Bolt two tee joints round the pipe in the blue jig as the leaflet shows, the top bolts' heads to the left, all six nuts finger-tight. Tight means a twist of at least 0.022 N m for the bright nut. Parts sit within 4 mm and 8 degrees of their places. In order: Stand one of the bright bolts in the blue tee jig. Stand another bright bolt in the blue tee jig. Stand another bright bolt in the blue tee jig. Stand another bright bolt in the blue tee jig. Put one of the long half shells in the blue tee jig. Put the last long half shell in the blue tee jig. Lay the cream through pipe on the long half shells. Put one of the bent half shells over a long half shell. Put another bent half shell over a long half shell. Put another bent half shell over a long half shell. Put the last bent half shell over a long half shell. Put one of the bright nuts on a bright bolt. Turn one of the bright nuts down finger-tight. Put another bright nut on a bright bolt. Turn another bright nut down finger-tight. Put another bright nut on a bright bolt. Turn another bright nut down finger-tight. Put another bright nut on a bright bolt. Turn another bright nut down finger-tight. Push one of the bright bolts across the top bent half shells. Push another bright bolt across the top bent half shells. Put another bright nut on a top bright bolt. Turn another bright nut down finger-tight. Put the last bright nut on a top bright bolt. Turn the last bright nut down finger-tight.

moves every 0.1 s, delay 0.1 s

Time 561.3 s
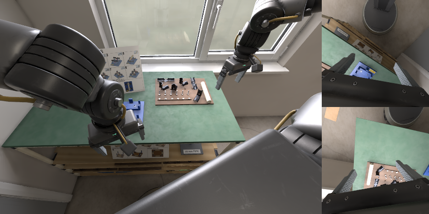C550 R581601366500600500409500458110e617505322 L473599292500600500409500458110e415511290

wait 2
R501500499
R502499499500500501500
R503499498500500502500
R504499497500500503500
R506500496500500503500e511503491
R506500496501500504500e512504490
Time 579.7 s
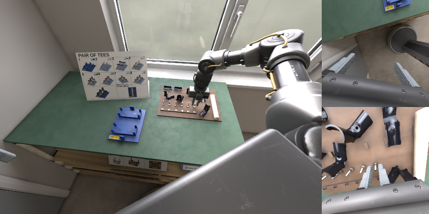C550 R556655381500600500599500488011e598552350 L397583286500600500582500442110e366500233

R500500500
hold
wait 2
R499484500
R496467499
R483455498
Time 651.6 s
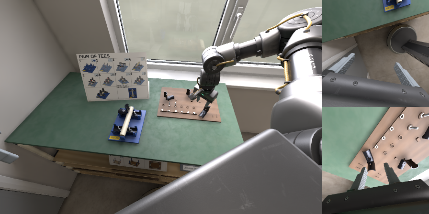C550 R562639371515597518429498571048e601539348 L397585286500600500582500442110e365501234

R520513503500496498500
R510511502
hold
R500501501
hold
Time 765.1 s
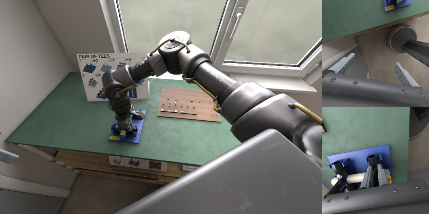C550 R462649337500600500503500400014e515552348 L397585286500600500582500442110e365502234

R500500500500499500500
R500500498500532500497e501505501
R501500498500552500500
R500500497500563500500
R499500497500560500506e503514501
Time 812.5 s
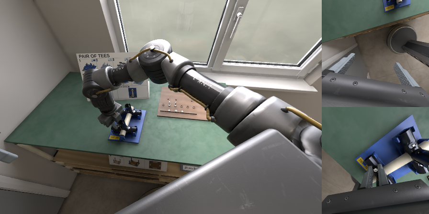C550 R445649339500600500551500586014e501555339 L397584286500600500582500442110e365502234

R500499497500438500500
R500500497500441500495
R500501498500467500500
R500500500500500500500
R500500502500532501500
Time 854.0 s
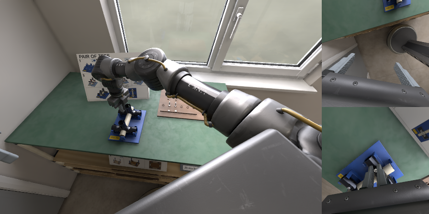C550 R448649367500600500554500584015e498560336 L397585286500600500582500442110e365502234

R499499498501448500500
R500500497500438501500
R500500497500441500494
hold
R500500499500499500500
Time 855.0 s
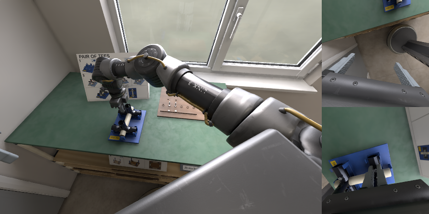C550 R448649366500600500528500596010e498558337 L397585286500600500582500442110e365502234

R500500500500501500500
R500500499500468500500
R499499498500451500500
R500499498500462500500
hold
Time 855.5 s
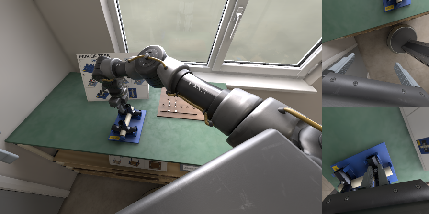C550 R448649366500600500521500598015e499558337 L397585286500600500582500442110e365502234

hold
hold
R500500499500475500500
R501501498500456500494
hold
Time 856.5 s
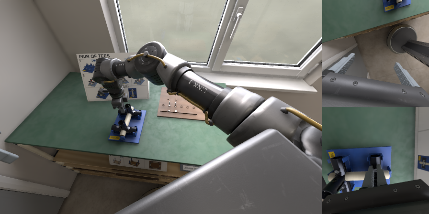C550 R448649366500600500506500600009e499557337 L397585286500600500582500442110e365502234

R501500501500532500500
R500499499500500500500
R499499498500468500500
R499499498500448500500
R500500497500437500500
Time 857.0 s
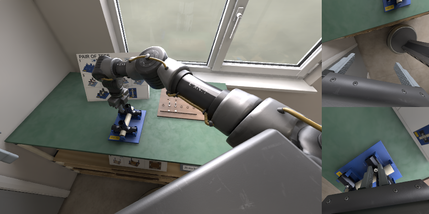C550 R448649366500600500539500592014e499559337 L397585286500600500582500442110e365502234

R501500497500442500495e501489502
hold
R500500500500500500500
R500500502500532500500
R500500503500552500497
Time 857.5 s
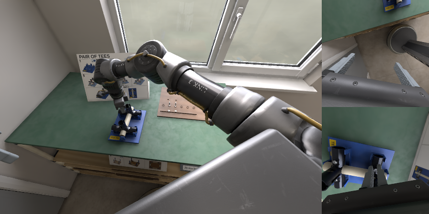C550 R448649365500600500469500595010e499555337 L397585286500600500582500442110e365502234

R500500503500562500500
R501500502500558500505
R501500501
R501500500500501500500
R499499499500468500500
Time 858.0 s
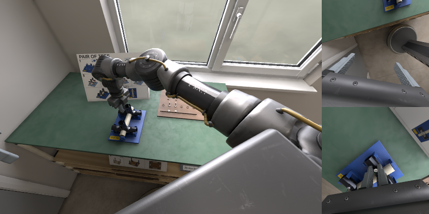C550 R448649366500600500552500585013e498561337 L397585286500600500582500442110e365502234

R499499498500448500500
R499499497500437500500
R501501497500440500495
R501500498500468500500
R501500500500500500500
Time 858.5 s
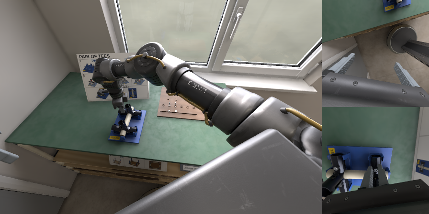C550 R448649366500600500477500597014e498556337 L397585286500600500582500442110e365502234

R500500501500532500500
R500500502500552500497
R500500503500562500500
R501500503500559500506
R501500501500532500500
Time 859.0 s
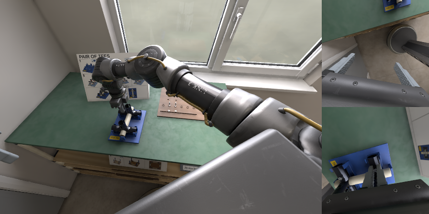C550 R448649366500600500528500596009e498559337 L397585286500600500582500442110e365502234

R500500500500500500500
R499499499500468500500
R499499497500448501500
R500499497500438501500
R501501497500442500494
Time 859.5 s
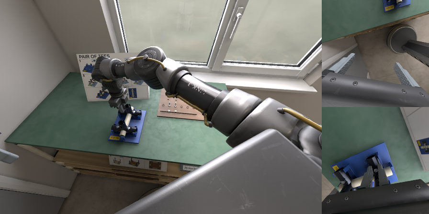C550 R448649366500600500518500598015e498558337 L397585286500600500582500442110e365502234

hold
R500500500500499500500
R499500501500532500500
R500500502500552500500
R500500503500562500500
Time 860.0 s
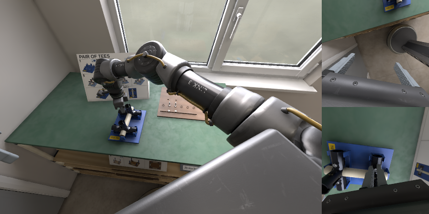C550 R448649366500600500485500599010e499556337 L397585286500600500582500442110e365502234

R501500503500559500505
R501500501500533500500
R501500500500501500500
R500499498500468500500
R499499497500447500500
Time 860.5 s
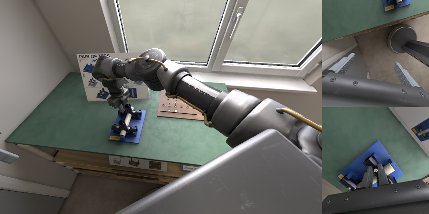C550 R448649367500600500551500586015e498561337 L397585286500600500582500442110e365502234

R499499497500438500500
R500501497500442500494
hold
R501500500500499500500
R501500502500532500500
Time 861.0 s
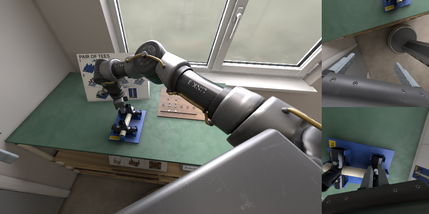C550 R448649365500600500468500595012e498555337 L397585286500600500582500442110e365502234

R500500503500553500500
R501500503500563500500
R501500502500559500505
R501500501500533500500
R500500500500500500500
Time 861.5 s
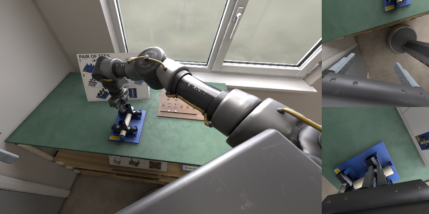C550 R448649367500600500547500589009e498560336 L397585286500600500582500442110e365502234

R499499498500468500500
R499499497500448500500
R500499497500437500500e502489503
R501501497500441500495
hold
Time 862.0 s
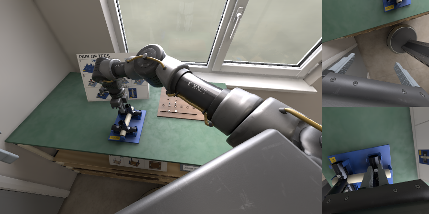C550 R448649366500600500497500600015e498557337 L397585286500600500582500442110e365502234

R501500500500500501500
R500500501500532501497
R500500503500553500500
R500500503499562500500
R501500502500559500506
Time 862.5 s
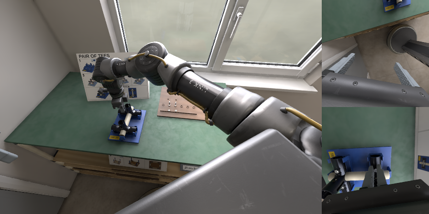C550 R448648366500600500505500600009e499557337 L397584286500600500582500442110e365502234

hold
R501500500500501500500
R500499499500468500500
R499499498500448500500
R499499497500438500500
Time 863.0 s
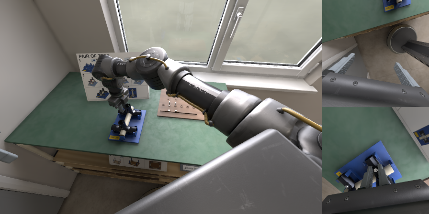C550 R448649366500600500539500592015e499559337 L397584286500600500582500442110e365502234

R500501497500440500494
R501500498500467500500
R501500500500500500500
R500500502500532500500
R500500502500552500500
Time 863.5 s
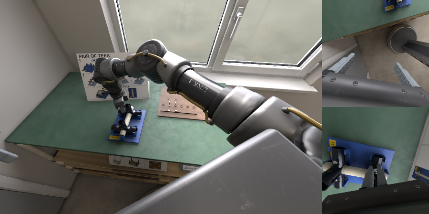C550 R448648365500600500469500595010e499555338 L397584286500600500582500442110e365502234

R500500503500562500500
R501501503500561500500
R501501502500539500500
R501500500500517500500
hold
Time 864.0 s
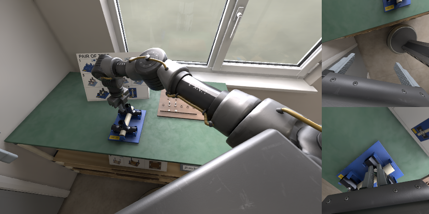C550 R448648367500600500557500582010e498561337 L397584286500600500582500442110e365502234

hold
hold
R500500499500493500505
R500500499500483500500
R499500499500464500500
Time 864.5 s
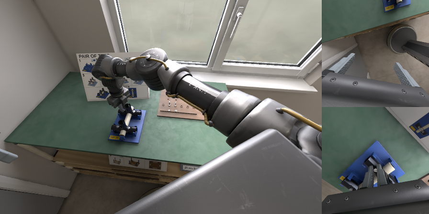C550 R448648367500600500557500582012e499561337 L397584286500600500582500442110e365502234

R499499498500448500500
R500499497500438500500
R501500497500441500494
R501501498500467500500
R500500500500499500500
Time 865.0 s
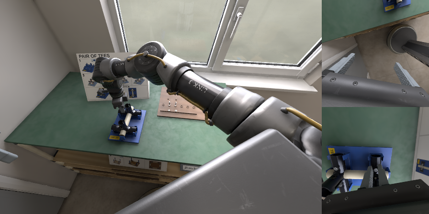C550 R448648366500600500477500597015e499555337 L397584286500600500582500442110e365502234

R500500501500532500500
R500500502500552500500
R500500503500562500500
R501500503500560500505
R501500501500533500500
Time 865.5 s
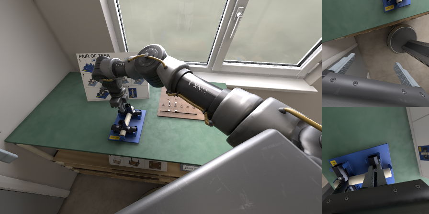C550 R448649366500600500516500599009e498559337 L397584286500600500582500442110e365502234

R500500500500501500500
R499499499500468500500
R499499497500447500500
R500500497500438500500
R501501497500441500495
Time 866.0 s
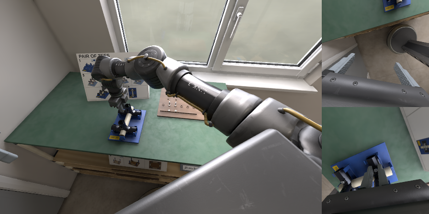C550 R448648366500600500529500596014e498558337 L397584286500600500582500442110e365502234

R501500498500467500500
R500500499500499500500
R500500502500532500500
R500500503500552500497
R501500503500562500500
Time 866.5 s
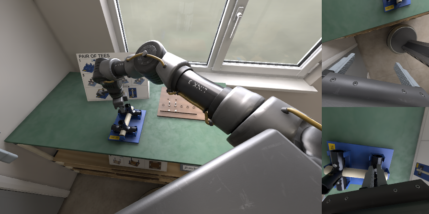C550 R448649366500600500485500599010e498556337 L397584286500600500582500442110e365502234

R501500502500559500505
hold
R500500500500501500500
R499499498500468500500
R499499497500447500500
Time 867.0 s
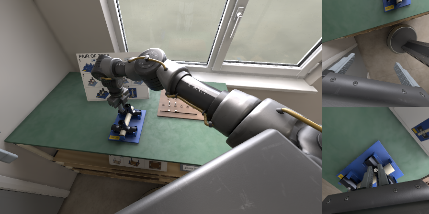C550 R448649366500600500554500584014e498560336 L397584286500600500582500442110e365502234

R500500497500438500500
R501501498500441501495
R501500499500467500500
R501500500500500500500
R499500501500532500497
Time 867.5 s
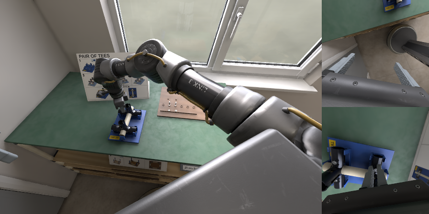C550 R448649366500600500468500595010e499554337 L397584286500600500582500442110e365502234

R500500502500552500500
R500500503500562500500
R501500503500560500506
R501500502500533500500
R500500500500500500500
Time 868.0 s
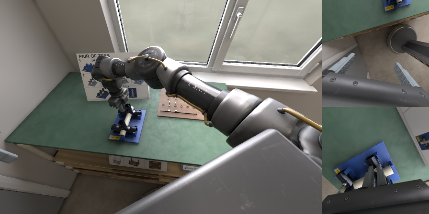C550 R448648367500600500546500589010e498560337 L397584286500600500582500442110e365502234

R500499499500468500500
R500499497500448500500
R500500496500437500500
R500500497500441500494
hold
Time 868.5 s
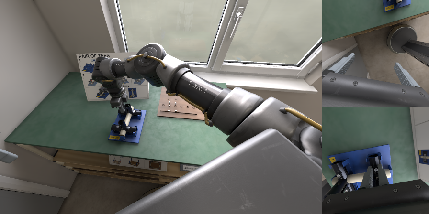C550 R448648366500600500508500600015e498556337 L397584286500600500582500442110e365502234

R500500500500500501500
R500500501500532501500
R500500502500553500500
R501500503500562500500
R501500502500559500504
